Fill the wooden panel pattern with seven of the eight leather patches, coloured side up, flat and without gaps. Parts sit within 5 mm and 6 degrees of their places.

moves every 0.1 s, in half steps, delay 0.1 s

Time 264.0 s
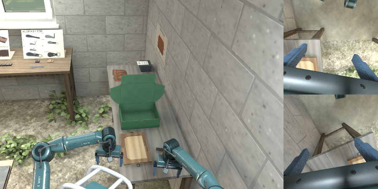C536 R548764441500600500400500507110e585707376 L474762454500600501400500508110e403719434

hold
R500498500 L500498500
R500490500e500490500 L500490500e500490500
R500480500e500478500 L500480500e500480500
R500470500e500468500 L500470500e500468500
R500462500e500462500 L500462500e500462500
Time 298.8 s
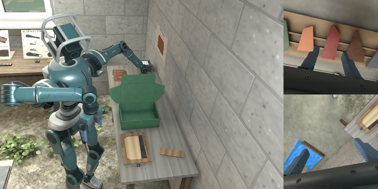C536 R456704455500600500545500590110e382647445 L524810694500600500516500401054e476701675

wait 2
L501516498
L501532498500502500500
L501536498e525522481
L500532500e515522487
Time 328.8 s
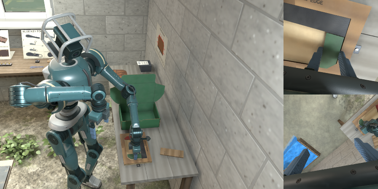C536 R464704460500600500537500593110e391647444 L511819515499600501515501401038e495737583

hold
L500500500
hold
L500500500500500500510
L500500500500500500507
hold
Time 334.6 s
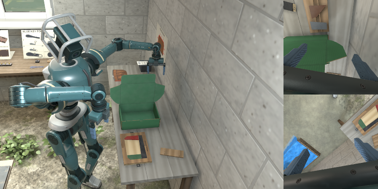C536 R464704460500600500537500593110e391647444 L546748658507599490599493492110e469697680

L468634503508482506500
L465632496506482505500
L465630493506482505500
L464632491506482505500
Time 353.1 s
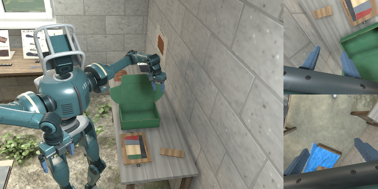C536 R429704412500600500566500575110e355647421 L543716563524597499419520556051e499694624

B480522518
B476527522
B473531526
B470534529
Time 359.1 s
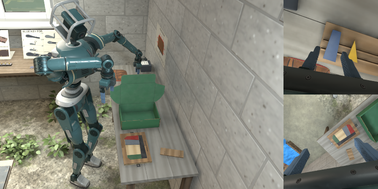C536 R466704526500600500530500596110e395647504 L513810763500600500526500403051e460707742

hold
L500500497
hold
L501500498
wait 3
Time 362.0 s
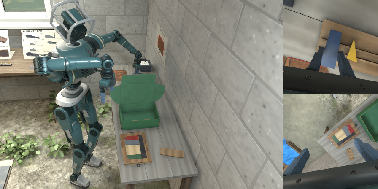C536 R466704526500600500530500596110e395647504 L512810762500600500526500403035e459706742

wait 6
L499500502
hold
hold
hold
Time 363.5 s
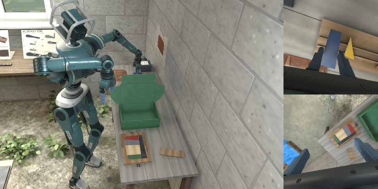C536 R466704524500600500530500595110e395647502 L513808760500600500525500403035e458705740

B512475494
B513471494
B515467493
B516465492
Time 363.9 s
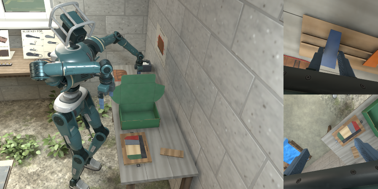C536 R466704511500600500531500595110e394647491 L516808746500600500524500403035e462705728

B517463491
B517462492
B517462492
L500500500 B517463492
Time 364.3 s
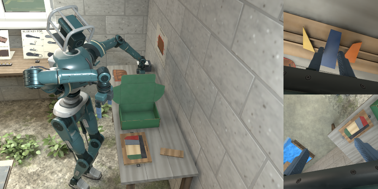C536 R465704493500600500534500594110e393647474 L521808726500600500522500402035e466705710

B516465492
B515468493
B514470493
B512474494
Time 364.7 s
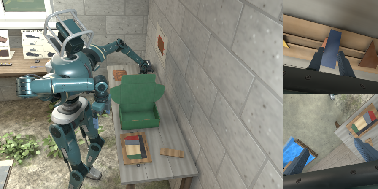C536 R464704475500600500536500593110e391647458 L526808707500600500519500402035e470705692

B510478495
B507483496
B505489497
B503495499
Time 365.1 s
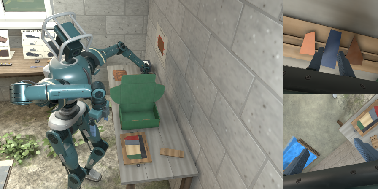C536 R463704463500600500537500593110e390647447 L528808695500600500518500402035e473705680

hold
hold
hold
hold
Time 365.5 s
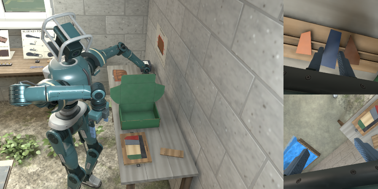C536 R464704462500600500537500593110e390647446 L529808693500600500518500402035e473705679

hold
hold
L501496498
L511470486
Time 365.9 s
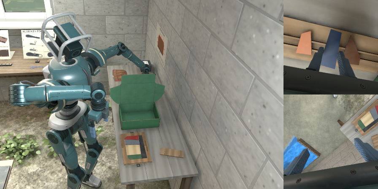C536 R463704462500600500537500593110e390647446 L529808693500600500518500402035e473705679

L523440473500502500500
L533412460500504500500
L539392452498506499500
L540384447498510499500
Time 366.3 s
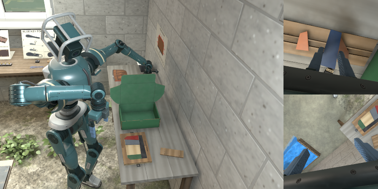C536 R463704462500600500537500593110e390647446 L534794687500600500516500401035e470701681

L541378446498514499500
L538380446498520496500
L536380447498526496500
L534378445498532493500
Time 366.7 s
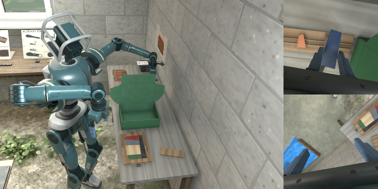C536 R463704462500600500537500593110e390647446 L542768676503600499504499400035e467698682

L531376443498540493500
L526374439497550490500
L522378439498556489500
L515382431499560484500
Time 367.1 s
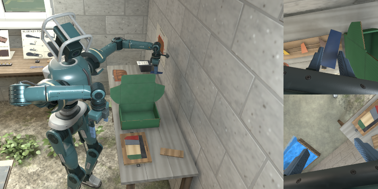C536 R463704462500600500537500593110e390647446 L547742664509600496473499404035e469696681

L507386422498562483500
L499400406498554483500
L492418391498542486500
L488446378500532493500e538486473
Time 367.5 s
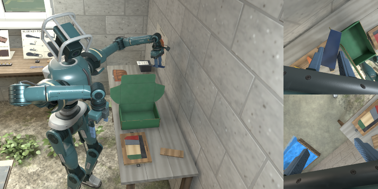C536 R463704462500600500537500593110e390647446 L548720646518598490437504422035e473695679

L485474368502526497500e545484467
L486506366508530499500
L486530374514540501500
L482550378518552503500
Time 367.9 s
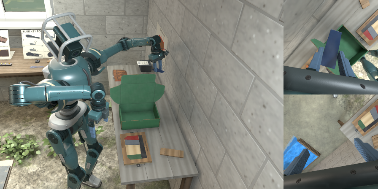C536 R463704462500600500537500593110e390647446 L545716619519598491421509439035e483692672

L480560381520560503500
L472562385519564505500
L466564383518568506500
L460562387512568507500e548512431
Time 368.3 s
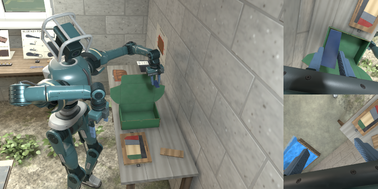C536 R463704462500600500537500593110e390647446 L540728594513599499403513480035e495694659

L456562386510570507500e547514422
L455562388508570506500e541518420
L454562389508568506500e537518415
L451566390505568506500
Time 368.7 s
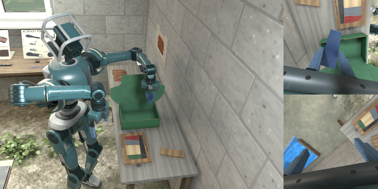C536 R463704462500600500537500593110e390647446 L531741570509600501405508532035e505697643

L453570394502566507500
L451580395502566507500
L454588402501562506500
L458596410501556506500
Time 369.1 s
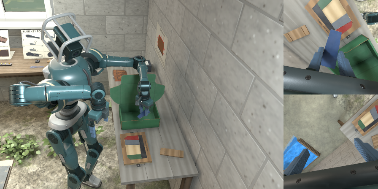C536 R463704462500600500537500593110e390647446 L521757548504600502431502572035e511703624

L462602418499552504500
L466608429498544503500
L470616440498538503500
L476624452498530503500
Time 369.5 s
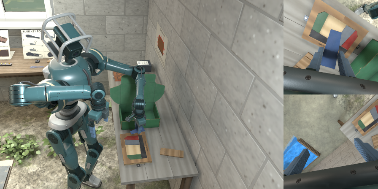C536 R463704462500600500537500593110e390647446 L513779531501600501460500592035e510713607

L482630464499524502500
L488628476497516500500
L494616485498510499500
L499588494
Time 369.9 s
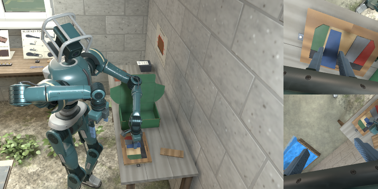C536 R463704462500600500537500593110e390647446 L509806524500600500476500597035e504726595

L501560498
L502530501
hold
hold
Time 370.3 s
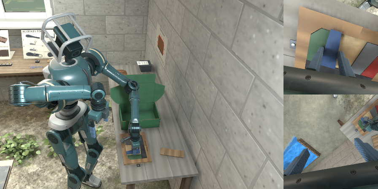C536 R463704462500600500537500593110e390647446 L509817523500600500477500597035e500733592

hold
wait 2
L502498501
hold
hold
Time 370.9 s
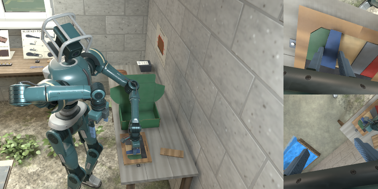C536 R463704462500600500537500593110e390647446 L509817523500600500477500597035e500733592

hold
L503506502
L506510505
L506510505
L503508502
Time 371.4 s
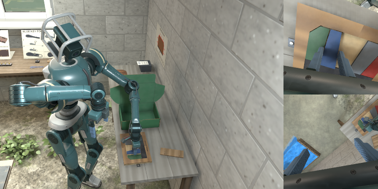C536 R463704462500600500537500593110e390647446 L510818524500600500477500597035e500733592

L500506500
L498504499498500499500
hold
hold
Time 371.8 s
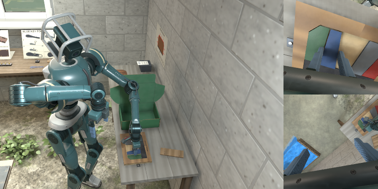C536 R463704462500600500537500593110e390647446 L510819524501600500477500597035e499734592

hold
L500500500500500500510
L500500500500500500506
hold
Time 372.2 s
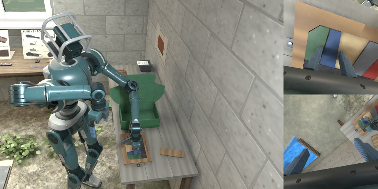C536 R463704462500600500537500593110e390647446 L510819524501600500477501597044e499734592

hold
L500500500497500500500
L500502500491500498500
L500502500490500497500
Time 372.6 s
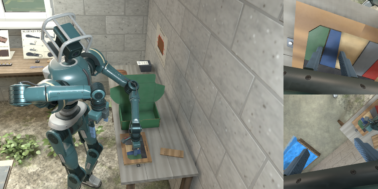C536 R463704462500600500537500593110e390647446 L510819524501600498477502597041e499734593

hold
L501500498
L502500491
L501500488
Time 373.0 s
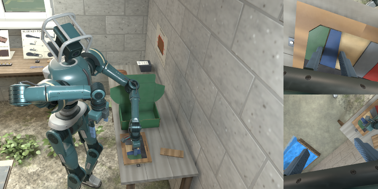C536 R463704462500600500537500593110e390647446 L510819524502600494477506597041e500734595

hold
L500498500
L500498503
L499484504500500500510
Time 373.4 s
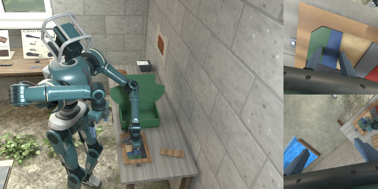C536 R463704462500600500537500593110e390647446 L510819523502600494477506597041e500734594

L500458507504500501500
L501440506509500502514
L500442503509500502500
L499462502506500502500
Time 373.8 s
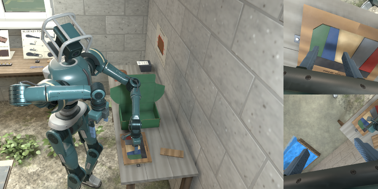C536 R463704462500600500537500593110e390647446 L510810524501600498477502597057e502730595

L499482502
hold
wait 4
L500502500
hold
